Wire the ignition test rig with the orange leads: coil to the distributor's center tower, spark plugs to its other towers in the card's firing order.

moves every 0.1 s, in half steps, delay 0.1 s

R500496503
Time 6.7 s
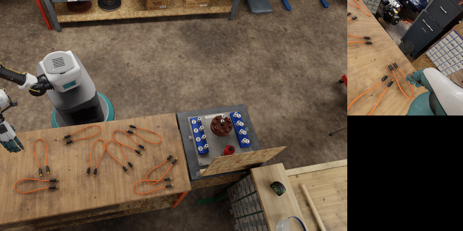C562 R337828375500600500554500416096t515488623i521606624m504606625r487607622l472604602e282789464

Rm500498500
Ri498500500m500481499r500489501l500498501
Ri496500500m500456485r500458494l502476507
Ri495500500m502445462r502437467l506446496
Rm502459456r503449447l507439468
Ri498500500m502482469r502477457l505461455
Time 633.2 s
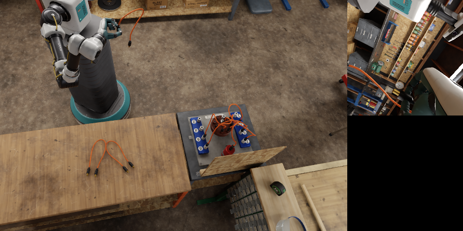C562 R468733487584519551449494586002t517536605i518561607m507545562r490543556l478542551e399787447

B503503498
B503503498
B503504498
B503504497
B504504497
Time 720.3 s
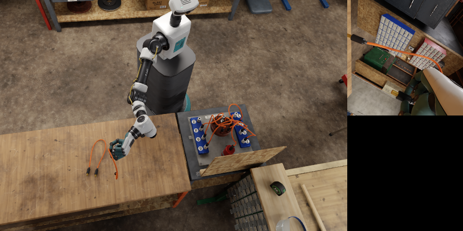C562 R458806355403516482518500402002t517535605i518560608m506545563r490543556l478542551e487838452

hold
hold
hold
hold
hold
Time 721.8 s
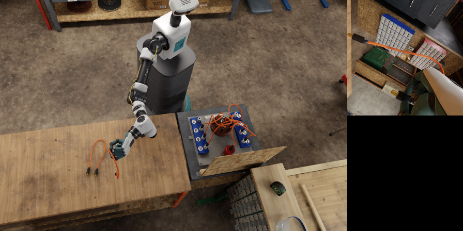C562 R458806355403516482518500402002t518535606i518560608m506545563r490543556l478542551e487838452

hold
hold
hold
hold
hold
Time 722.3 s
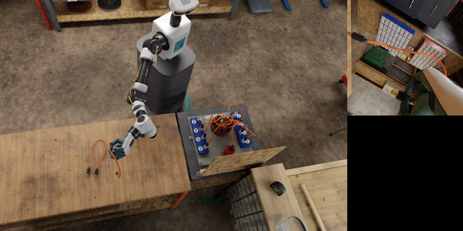C562 R458806355403516482518500402002t518535606i518560608m506545563r490543556l478542551e487838452

hold
hold
hold
R514472515500492500500
R527446524500484500500
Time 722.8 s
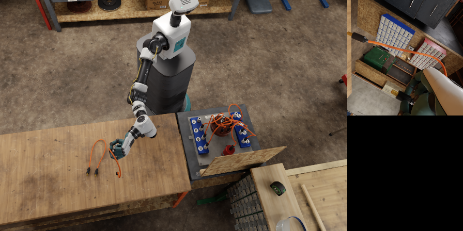C562 R458806355403516482518500402002t518535606i518560608m506545563r490543556l478542551e487838452

R541420539500474500500
R549410548500468500500
R554408554500462500500
R557410554501460498500
R560412556501458498500
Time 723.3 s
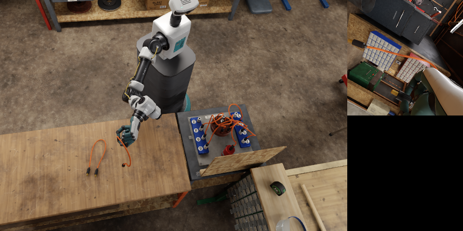C562 R472784366413516453547500412002t518535606i518560608m506545563r490543556l478542551e478833453

R562414558501458498500
R564418559501456498500
R565420560501454498500
R568422562501452498500
R568426562500452497500
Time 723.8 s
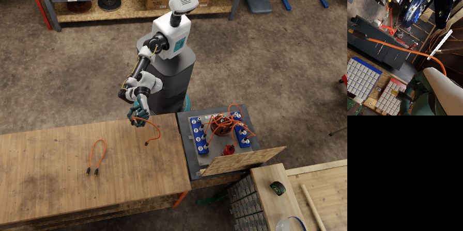C562 R488766378435517426575501434002t518535606i518560608m506545563r490543556l478542551e475825451

R571432562500450497500
R572436565501448498500
R575442567502446497500
R578448567502444497500
R579456568501442498500
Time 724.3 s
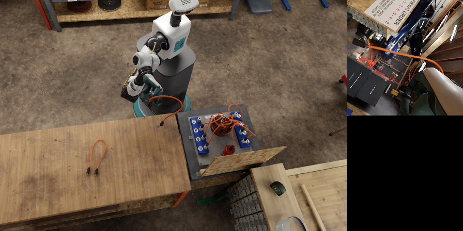C562 R507751393474518405597500474002t518535606i518560608m506545563r490543556l478542551e479815448

R579464568501442498500
R579474568502442497500
R580484566502442497500
R580494563502442497500
R580502563502440497500
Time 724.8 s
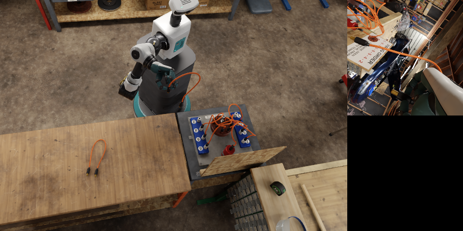C562 R529745410524519405597500524002t518535606i518560608m506545563r490543556l478542551e476809448

R582510565502440497500
R581520562502442497500
R581528559502442497500
R580536556504444498500
R579546555504446498500
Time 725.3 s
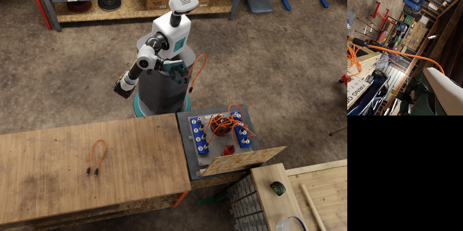C562 R554752429571519432569498572002t518535606i518560608m506545563r490543556l478542551e471811451

R577552551504448498500
R561550542502456497500
R545542530501468498500
R524524518500484500500
R510506510500494500500
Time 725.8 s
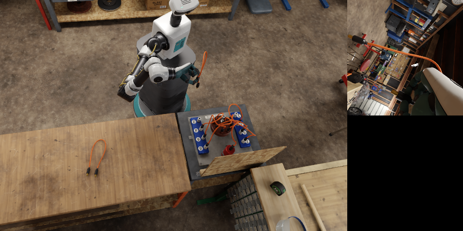C562 R568764439589519459542496591002t518535606i518560608m506545563r490543556l478542551e474817450

Rt504526484i509469469
hold
hold
hold
hold
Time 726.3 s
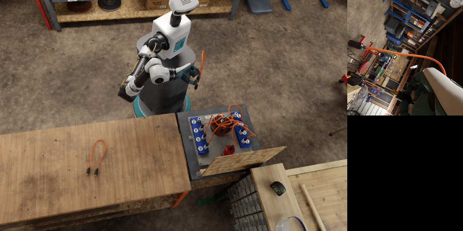C562 R568764439590519460541496591002t518535606i518560607m506545563r490543556l478542551e475818450

hold
hold
hold
hold
hold
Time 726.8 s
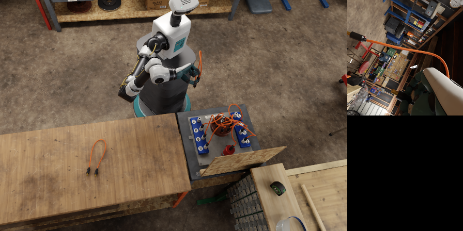C562 R568764439590519460541496591002t518535606i518560607m506545563r490543556l478542551e475818450

hold
hold
hold
hold
hold
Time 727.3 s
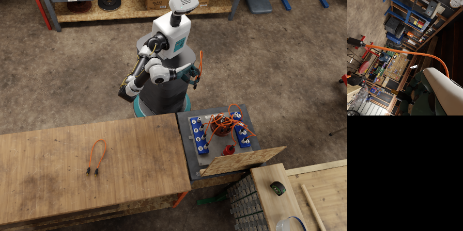C562 R568764439590519460541496591002t518535606i518560607m506545563r490543556l478542551e475818450

B500507496
B502519489
B503533480
B504544473
B505553468
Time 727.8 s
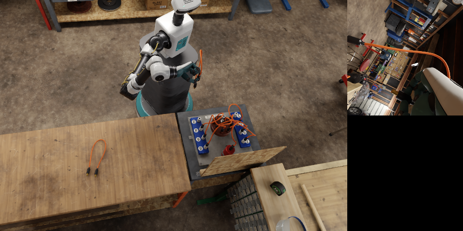C562 R570764443588519456545496589002t518535606i518560607m506545563r490543556l478542551e479818455

B506559465
B507563462
B507562462
B507560463
B505553468
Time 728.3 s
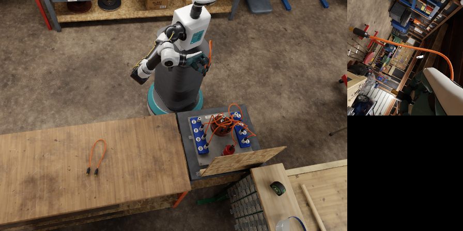C562 R582764458581519445557497582002t518535606i518560607m506545563r490543556l478542551e491818482

B504545473
B503534479
B502521487
hold
hold
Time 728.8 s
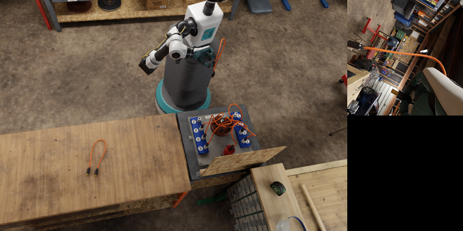C562 R590764465576519438563497577002t518535606i518560607m506545563r490543556l478542551e501818499

hold
hold
hold
hold
hold
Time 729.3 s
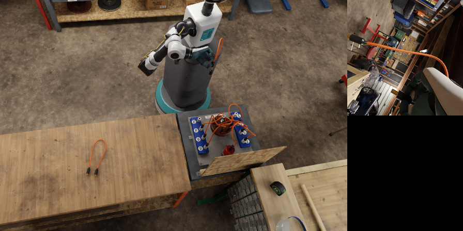C562 R589764465577519439563496578002t518535606i518560607m506545563r490543556l478542551e502818498

hold
hold
hold
hold
hold
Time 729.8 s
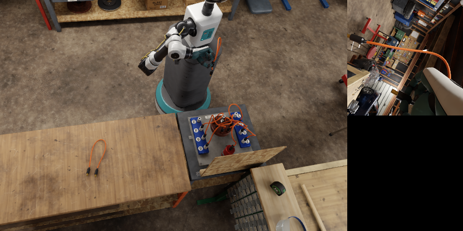C562 R589764464577519439563496577002t518535606i518560607m506545563r490543556l478542551e501818498

hold
hold
hold
Rt503526484i509469469
hold
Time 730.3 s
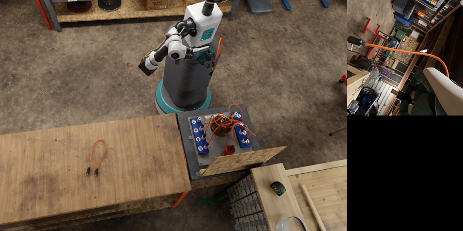C562 R589764465577519439563496578002t518535606i518560607m506545563r490543556l478542551e501818498

hold
hold
hold
hold
hold
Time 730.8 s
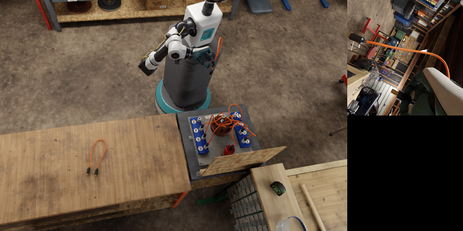C562 R589764465577519439563496578002t518535605i518560607m506545563r490543556l478542551e501818498

hold
hold
hold
hold
hold
hold
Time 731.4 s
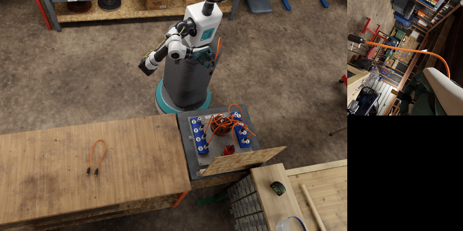C562 R589764465577519439563496578002t518535605i518560607m506545563r490543556l478542551e501818498

hold
hold
hold
R505514496
R508534489
R510552483500500503500
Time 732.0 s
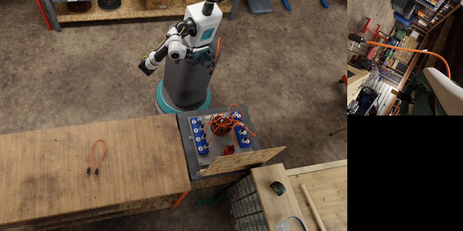C562 R589766464577519439563496577002t518535605i518560607m506545563r490543556l478542551e499819500

R511560478
R513566475
R513568475499500502500
R512568477499500504500
R512566477
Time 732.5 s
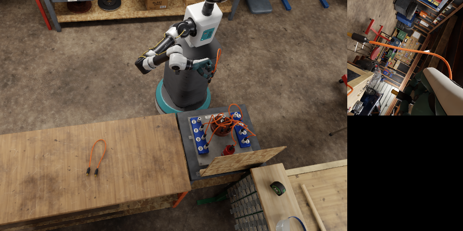C562 R592784457576520439563498578002t518535605i518560607m506545563r490543556l478542551e495824505

R512566474500500503500
R512566474t502526485
R513568475500500503500
R513566475
R513566475499500504500
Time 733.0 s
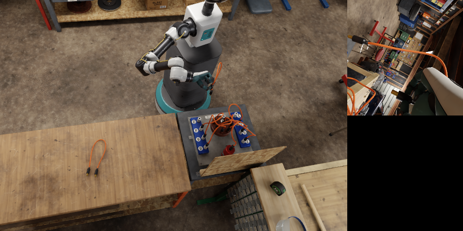C562 R595802450576521439563499578002t516536606i518560607m506545563r490543556l478542551e498833506

R512566477
R512566477
R509566477500500503500
R509568481
R507570488
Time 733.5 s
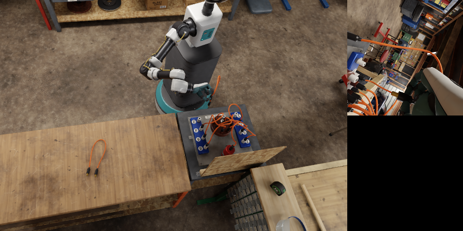C562 R597820443576523439563500578002t515536606i518560607m506545563r490543556l478542551e505845508

R505570494
R503572500
R500572503
R496568499
R475552477
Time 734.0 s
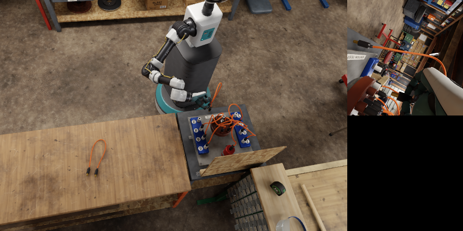C562 R598838441576523439563500578002t515536606i518560607m506545563r490543556l478542551e505851512

R456536455t507525485
R453526453
R466526465
R483522483
R495518496
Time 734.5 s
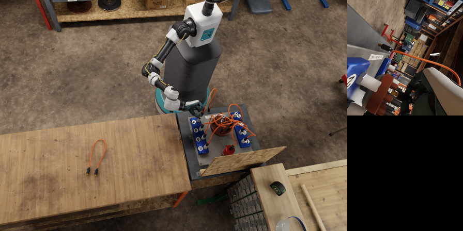C562 R589849432576523439563500578002t517535606i518560607m506545563r490543556l478542551e506851512

R500510503
hold
hold
hold
hold
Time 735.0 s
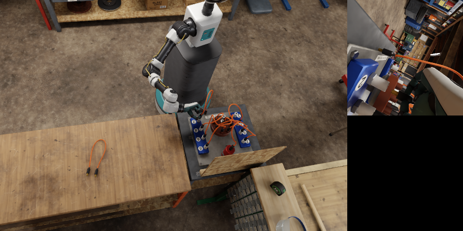C562 R588853431576523439563500578002t517535606i518560607m506545563r490543556l478542551e507852512

R502496504
hold
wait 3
R500500503
R501504506502500501500
R501508506
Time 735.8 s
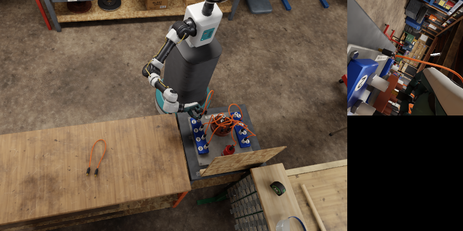C562 R588853431576523439563500578002t518535606i518560607m506545563r490543556l478542551e506852512

R501508506502502501500
R501510506
R502510504
R500508503
R500506503
